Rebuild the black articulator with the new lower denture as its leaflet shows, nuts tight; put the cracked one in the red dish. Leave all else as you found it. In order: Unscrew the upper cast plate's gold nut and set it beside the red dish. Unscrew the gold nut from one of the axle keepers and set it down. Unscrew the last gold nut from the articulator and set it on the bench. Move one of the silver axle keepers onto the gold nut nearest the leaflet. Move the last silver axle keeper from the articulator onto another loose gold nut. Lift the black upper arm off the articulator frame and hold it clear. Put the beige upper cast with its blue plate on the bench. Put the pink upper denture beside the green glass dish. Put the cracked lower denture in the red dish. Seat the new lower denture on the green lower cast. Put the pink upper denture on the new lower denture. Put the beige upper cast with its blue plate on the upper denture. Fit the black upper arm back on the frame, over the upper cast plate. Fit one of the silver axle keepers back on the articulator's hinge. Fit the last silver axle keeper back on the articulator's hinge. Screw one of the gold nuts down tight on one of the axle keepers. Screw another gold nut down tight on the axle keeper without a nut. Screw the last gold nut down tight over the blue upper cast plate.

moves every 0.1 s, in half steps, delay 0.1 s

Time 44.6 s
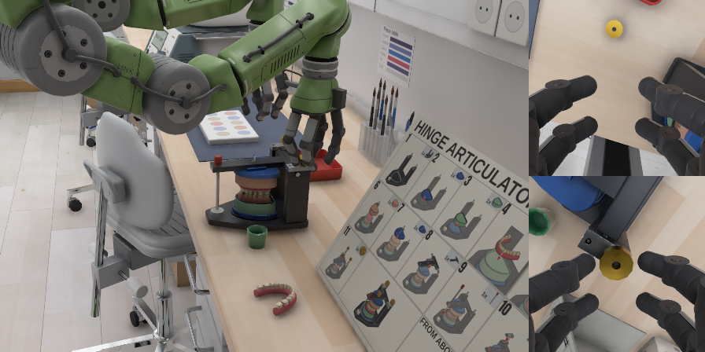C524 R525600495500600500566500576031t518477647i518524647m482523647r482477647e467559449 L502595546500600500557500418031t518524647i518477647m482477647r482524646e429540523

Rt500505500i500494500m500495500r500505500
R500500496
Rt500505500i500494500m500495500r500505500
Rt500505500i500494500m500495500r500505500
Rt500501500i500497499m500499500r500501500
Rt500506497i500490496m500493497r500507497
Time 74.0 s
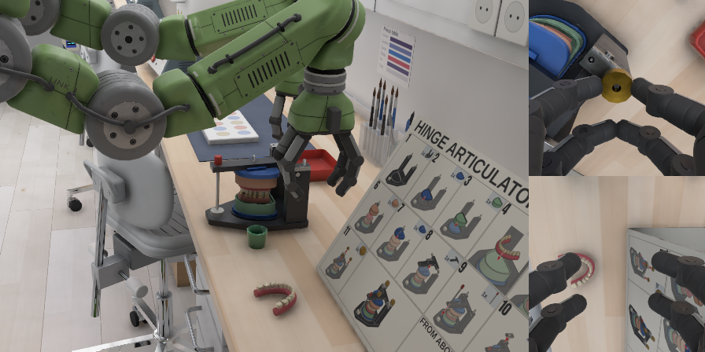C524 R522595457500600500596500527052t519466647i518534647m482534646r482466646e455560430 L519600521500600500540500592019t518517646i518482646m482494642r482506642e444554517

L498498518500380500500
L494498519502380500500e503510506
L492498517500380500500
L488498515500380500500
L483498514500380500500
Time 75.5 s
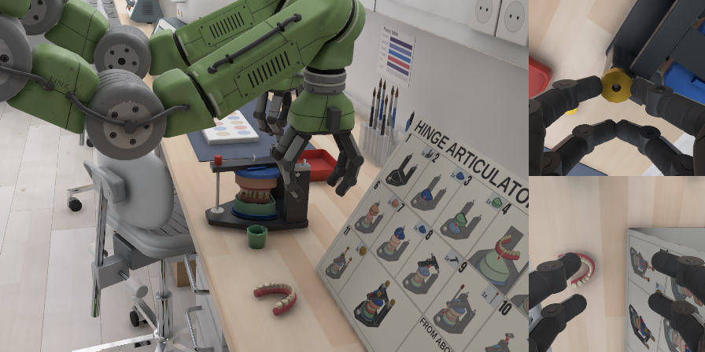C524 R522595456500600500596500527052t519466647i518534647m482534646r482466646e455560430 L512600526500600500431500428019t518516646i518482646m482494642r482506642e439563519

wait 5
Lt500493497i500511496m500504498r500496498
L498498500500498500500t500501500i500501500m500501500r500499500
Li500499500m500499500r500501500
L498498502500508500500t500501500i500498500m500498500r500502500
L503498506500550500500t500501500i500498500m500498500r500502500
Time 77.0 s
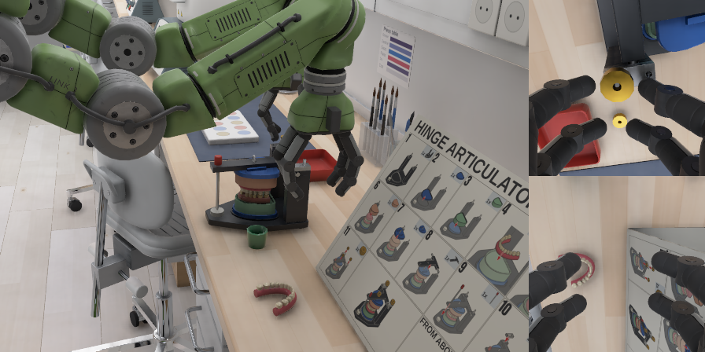C524 R522595457500600500596500527052t519466647i518534647m482534646r482466646e456560430 L516600528499600500401499516033t518524647i518475647m482481645r482519646e442558519

L515498490500622498500m500496501r500504501
L513498488500622498500
L509498487500620500500
L506498483500620500500m500499500
L504498481500620500500
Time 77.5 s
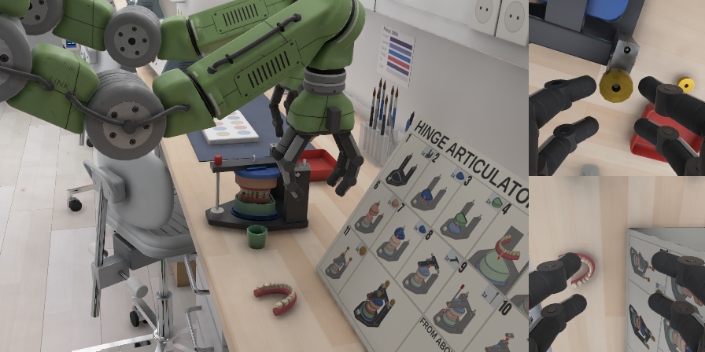C524 R522595457500600500596500527052t519466647i518534647m482534646r482466646e455560430 L519600524500600500467500594031t519523647i518476647m482477646r482523646e444553518

L500498482500620500500
L494498483500620500500
L490498483500620500500
L486500483500620500500
L485500488500620500500
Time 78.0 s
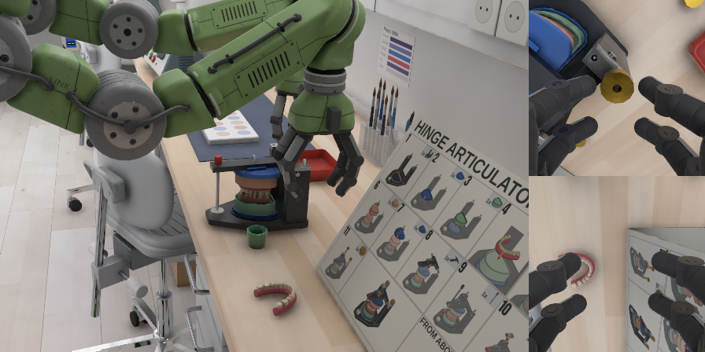C524 R522595456500600500596500527052t519466647i518534647m482534646r482466646e455560430 L519600520500600501567500574031t519523647i518476647m482477646r482523646e442549517

L483500490498622500500
L481498494498622500500
L480498498500620500500
L480498500500620500500
L480498504500620500500
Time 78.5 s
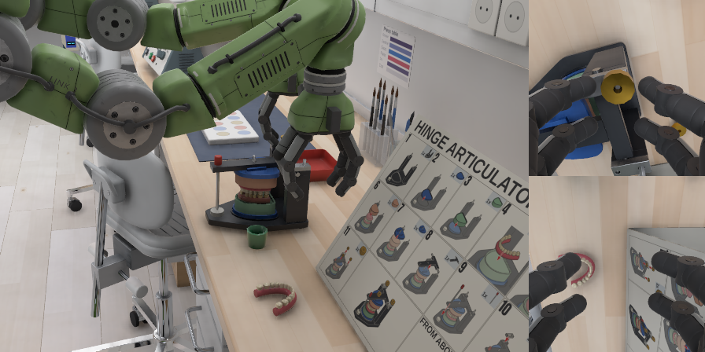C524 R522595457500600500596500527052t519466647i518534647m482534646r482466646e456560430 L514600519500600500597500476031t519523647i518476647m482477646r482523646e437545516

L483498508500612500500
L489500507500574500500
L494500503500530500500
hold
hold
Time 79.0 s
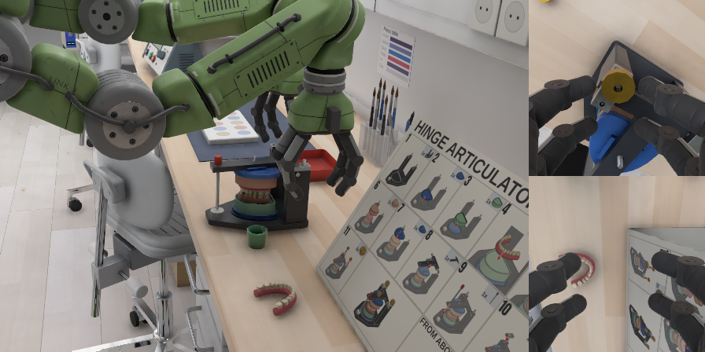C524 R522595457500600500596500527052t519466647i518534647m482534646r482466646e456560430 L512600520500600500571500429031t519523647i518476647m482477646r482523646e435543516

Lt500497500i500503500m500502500r500498500
Lt500495500i500505500m500504500r500495500
Lt500495500i500505500m500504500
Lt500495500i500505500m500504500r500495500
Lt500499500i500505500m500504500r500495500
Li500501500m500504500
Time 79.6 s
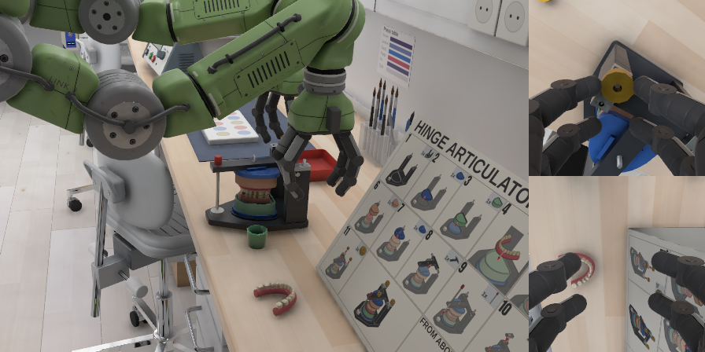C524 R522595456500600500596500527052t519466647i518534647m482534646r482466646e456560430 L512600520500600500571500429022t519519647i518481647m482481646r482517647e435543516

Lt500498499i500502499m500501500r500499500
Lt500492497i500509496m500507497r500493497
Lt500487495i500517493m500513494r500486494
Lt500484494i500521492m500517493r500483492
L498498500500492500500m500512495
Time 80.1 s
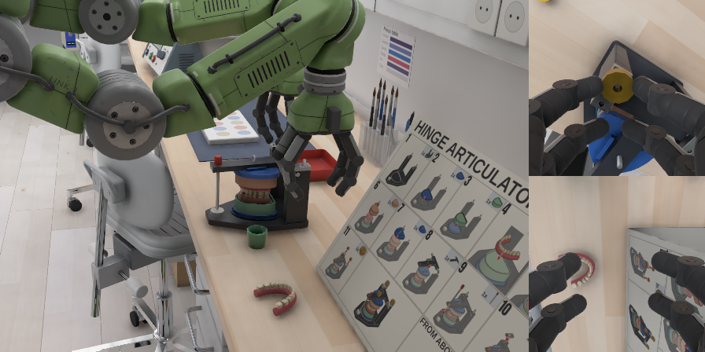C524 R522595456500600500596500527052t519466647i518534647m482534646r482466646e456560430 L512600520500600500571500429019t519517646i518482646m482492643r482506643e435544516

L504498496500452500500r500492497
L509498493500408500500
L513498494500384500500i500520492
L516498496500380500500
L516498500500380500500
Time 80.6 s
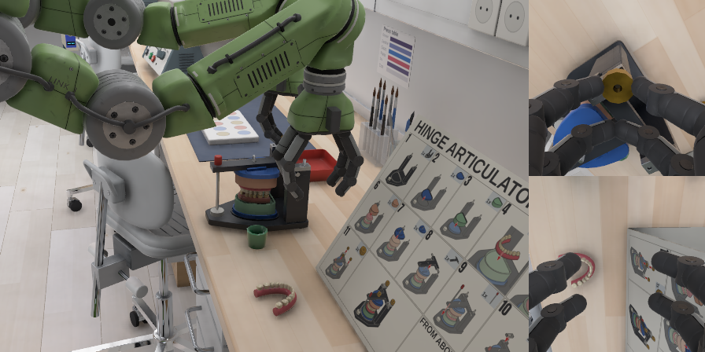C524 R522595456500600500596500527052t519466647i518534647m482534646r482466646e455560430 L515600519500600500599500486019t519517647i518483646m482493642r482505643e439547516

L515498504502378498500
L513498509502378500500
L511498511500380500500
L510498513500380500500
L506498515500380498500
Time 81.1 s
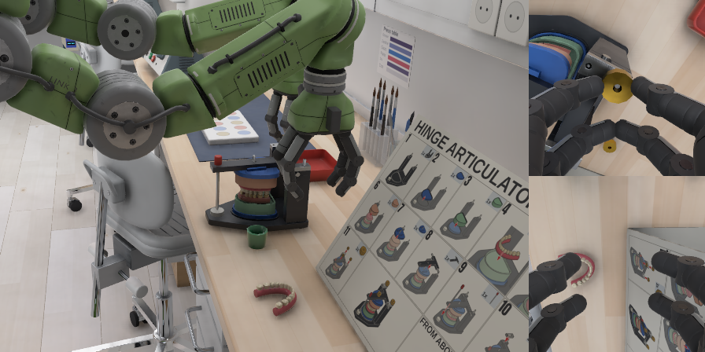C524 R522595456500600500596500527052t519466647i518534647m482534646r482466646e455560430 L519600520500600500559500580019t519517647i518483646m482493642r482505643e443551517

L502498518500378500500
L498498518500380500500
L494498517502380500500
L492498517502380500500
L488498515500378500500
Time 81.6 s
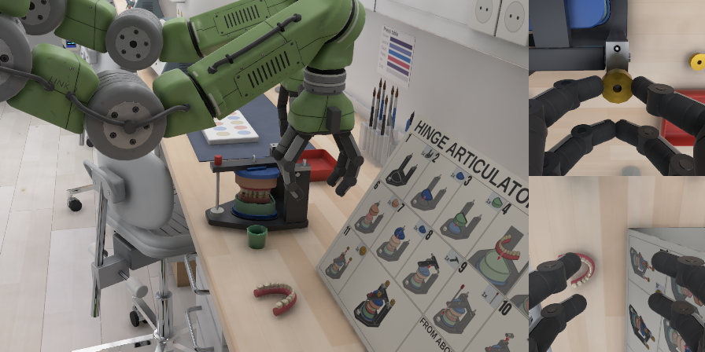C524 R522595457500600500596500527052t519466647i518534647m482534646r482466646e455560430 L519600525500600500458500591019t519517647i518483646m482493642r482505643e445556519

L485498512500378500500
L483498508500380500500
L481498506500380500500e492512501
Re502502502 L480498502500380500500e486500500
L480498498500380500500
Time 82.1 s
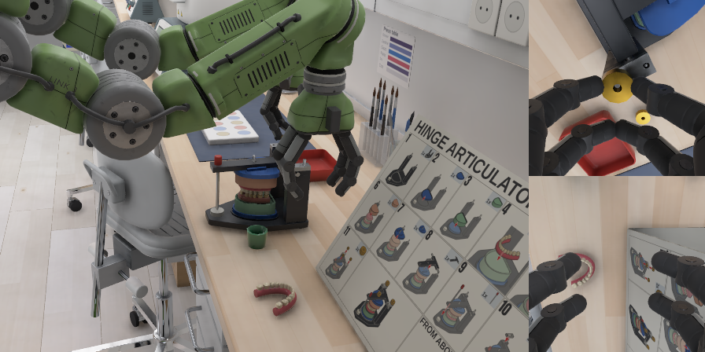C524 R522595457500600500596500527052t519466647i518534647m482534646r482466646e455560430 L516600527500600500400500506019t519517647i518483646m482493642r482505643e442560519

L481498494500380500500
L483498492500386500500
L489498493500426500500
hold
hold
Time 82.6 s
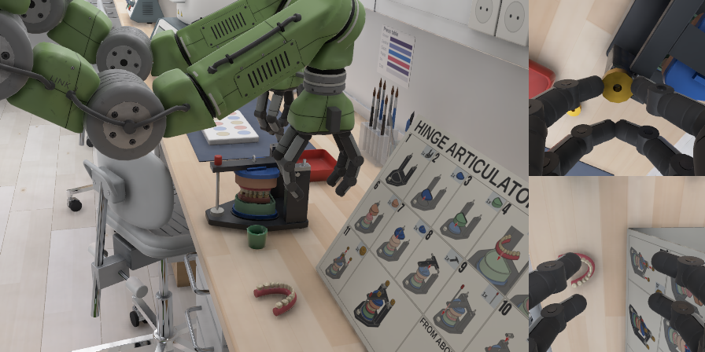C524 R522595456500600500596500527052t519466647i518534647m482534646r482466646e456560430 L512600526500600500430500428019t519517647i518483646m482493642r482505643e440563519

L498498500500500500500
hold
Lt500489496i500516494m500506498r500494497
Lt500496499i500505498m500502499r500498499
Lt500501500i500499500m500499500r500501500
Lt500501500i500499500m500499500r500501500
L498498502500508500500t500502500i500498500m500498500r500502500
L505498506500546500500i500498500m500498500r500502500
L509498507500590500500t500505499i500495500m500492501r500508501
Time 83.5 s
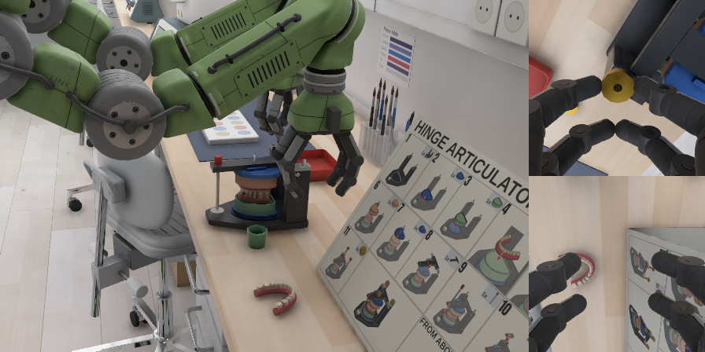C524 R522595456500600500596500527052t519466647i518534647m482534646r482466646e456560430 L512599526500600500427500431024t519520647i518481647m482491643r482507643e440563519

L513498507500614500500i500496500m500490502r500512502
L515500504500618500500m500490503r500512503
L516500500500618500500t499500500m500492502r500509502
L516498496500620500500m500495502r500506502
L515498490500618500500t500499500m500497501
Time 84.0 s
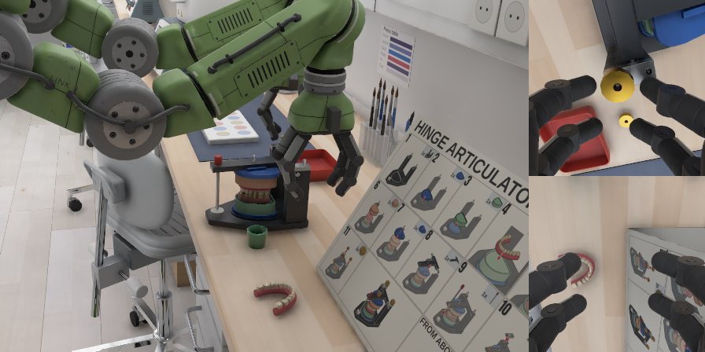C524 R522595457500600500596500527052t519466647i518534647m482534646r482466646e455560430 L516600527499600500403499524032t518524646i518476647m482479646r482521646e443558519

L513498488500618500500
L509498487498618498500m500499500
L506498483498620498500
L502500482500618500500
L500498482500618500500
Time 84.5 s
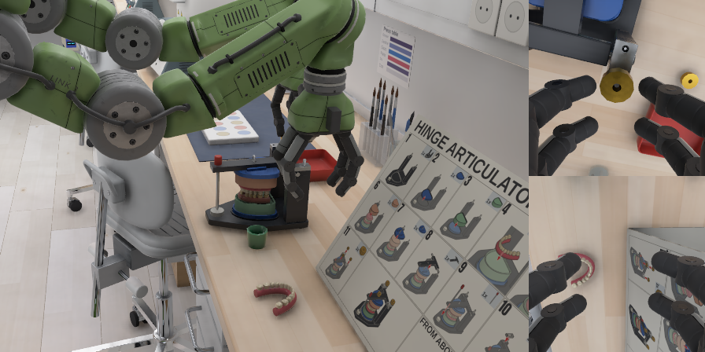C524 R522595457500600500596500527052t519466647i518534647m482534646r482466646e455560430 L520600524500600500474500597031t519524646i518476647m482477646r482523647e445553518

L496498482500618500500
L492498483500618500500
L488500483500618500500
L484500486500618500500
L483498490500618498500
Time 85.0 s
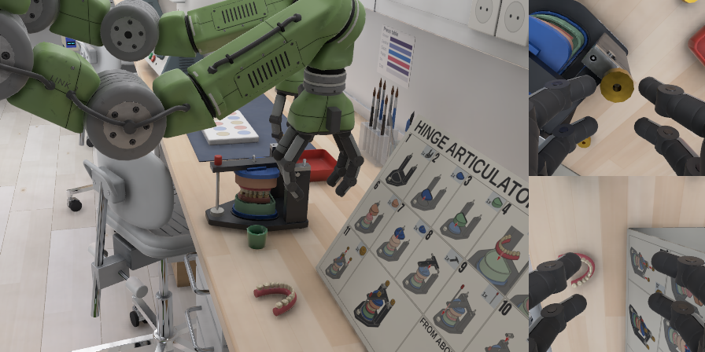C524 R522595456500600500596500527052t519466647i518534647m482534646r482466646e455560430 L518600520500600500571500570031t519524646i518476647m482477646r482523647e442550516

L481498494500618500500
L479500496500618500500
L480500500500618500500
L480500504500618500500
L483498508500618500500
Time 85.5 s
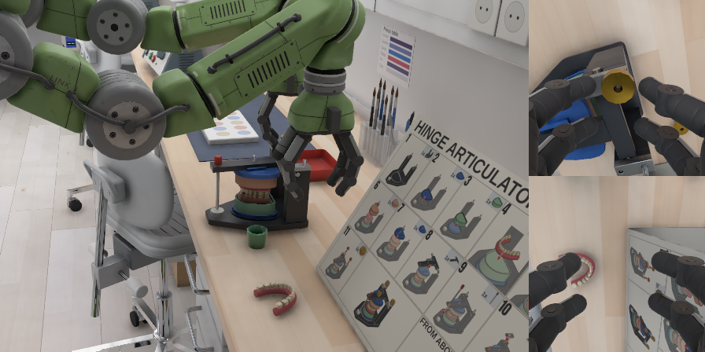C524 R522595456500600500596500527052t519466647i518534647m482534646r482466646e456560430 L514600519500600500596500473031t519524646i518476647m482477646r482523647e437547516

L483498510500618500500
L485498514500618500500
L490500515500618502500e496494504
L492500517500612502500e501506506
L495500511500572500500e502508504
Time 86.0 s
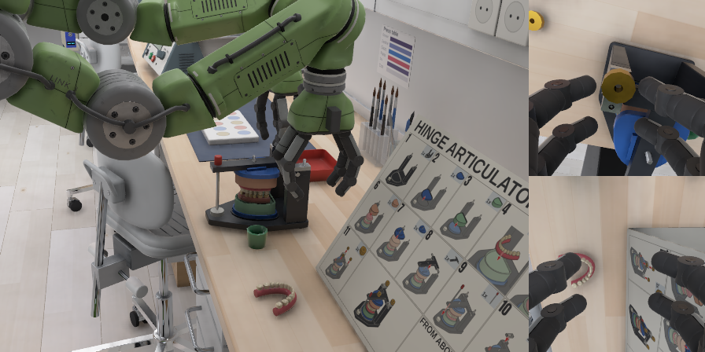C524 R522595456500600500596500527052t519466647i518534647m482534646r482466646e456560430 L511600522500600500525500403031t519524646i518476647m482477646r482523647e434545517

L496498504500528500500e502502502
hold
L498498498500500500500
Lt500498500i500503500m500502500r500497500
Lt500492500i500505500m500505500r500495500
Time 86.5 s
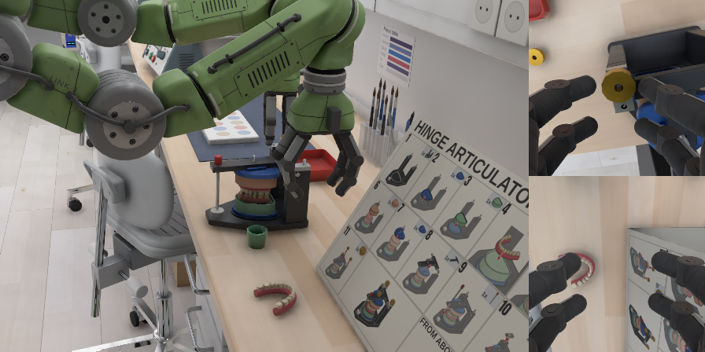C524 R522595456500600500596500527052t519466647i518534647m482534646r482466646e456560430 L511600523500600500503500400031t519523646i518477647m482477646r482523647e434545517

Lt500491500i500505500r500495500
Lt500496500i500505500m500505500r500494500
Lt500502500i500506500m500505500r500495500
Lt500499499i500502499m500502500r500499499
Lt500492498i500508497m500506498r500493497
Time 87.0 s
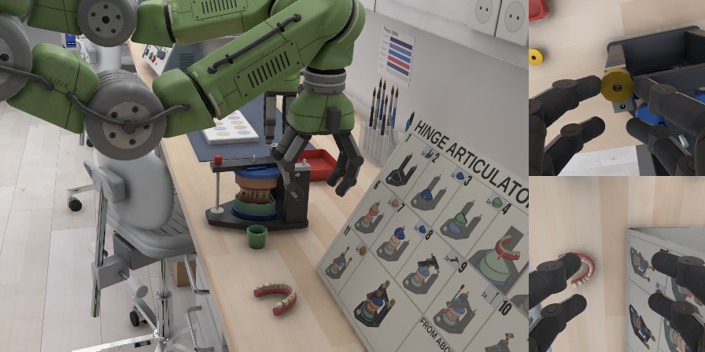C524 R522595456500600500596500527052t519466647i518534647m482534646r482466646e456560430 L511600523500600500503500400022t519520647i518482647m482484646r482515647e434545517

Lt500486496i500514494m500512495r500487494
L500498498500492500500t500484494i500520492m500517492r500482492
L501498494500452500500m500513494r500487494
L503498488500410500500t500484494i500521492
L504498485500386498500r500492497
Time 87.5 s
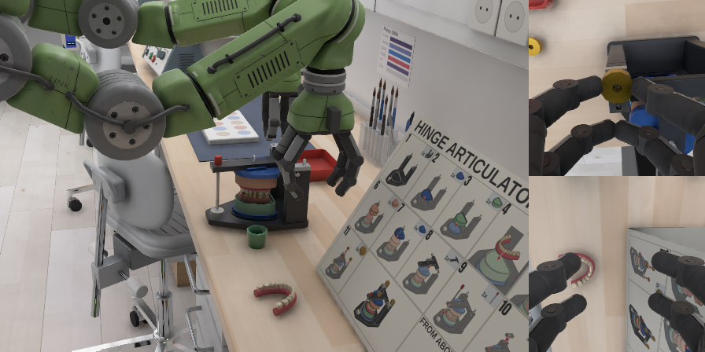C524 R522595456500600500596500527052t519466647i518534647m482534646r482466646e456560430 L511600521500600500534500406019t518517647i518482646m482493642r482505642e435546517

L508498485502380498500t500485494
L511498489500380500500
L513498490500380500500
L515498494500380500500
L516498498500380500500
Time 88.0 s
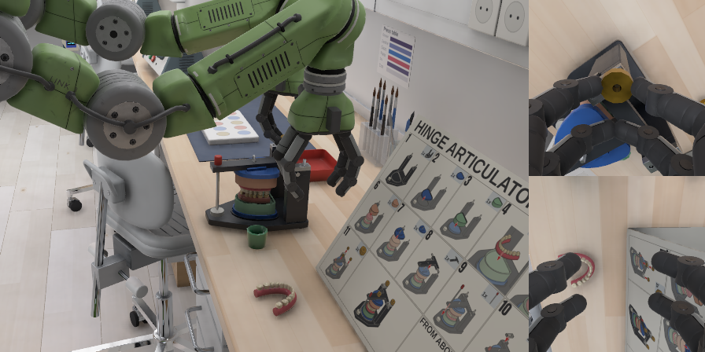C524 R522595456500600500596500527052t519466647i518534647m482534646r482466646e456560430 L515600518500600500599500484019t518517647i518482647m482493642r482505642e439551516

L514498502500380500500
L515498504500380500500
L513498509500380500500
L511498511500380500500
L508498515502380500500
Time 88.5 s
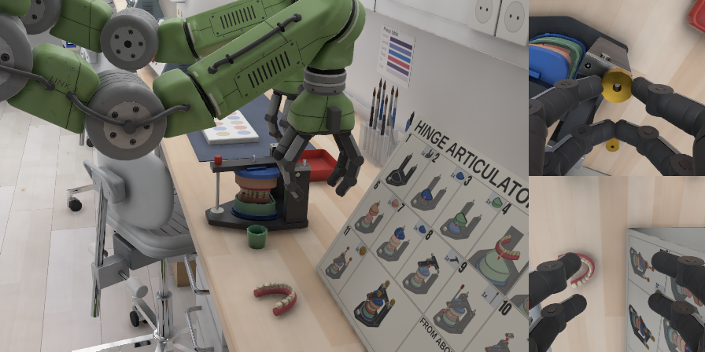C524 R522595457500600500596500527052t519466647i518534647m482534646r482466646e455560430 L519600520500600500562500579019t518517647i518482647m482493642r482505642e444555517

L504498516502380500500
L500498516500380500500
L498498516500380500500
L494498517500380500500
L490498515500382500500
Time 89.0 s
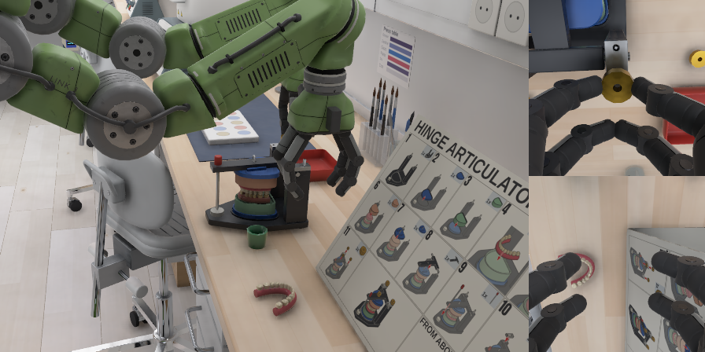C524 R522595457500600500596500527052t519466647i518534647m482534646r482466646e455560430 L519600525500600500461500592019t518517647i518483647m482493642r482505642e446559518

L487498514500382500500e494506505
L485498510500380500500e492500503
L483498508502380500500e488498501
L480498504502380500500
L480498500500380500500
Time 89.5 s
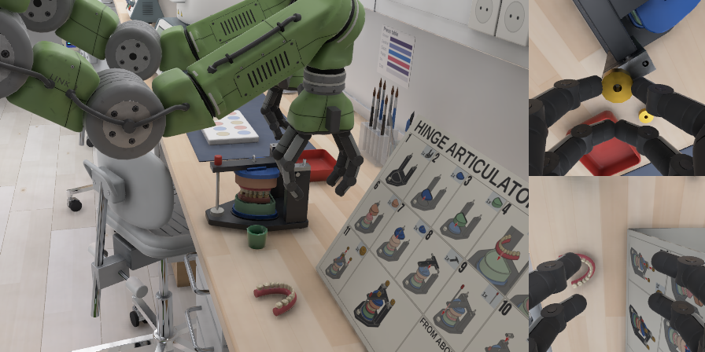C524 R522595457500600500596500527052t519466647i518534647m482534646r482466646e455560430 L516599527500600500401500511019t518517647i518483647m482493642r482505642e443561519

L482498498500388500500
L488492497500428500500
L494488499500472500500
L498490498
L498496500500500500500
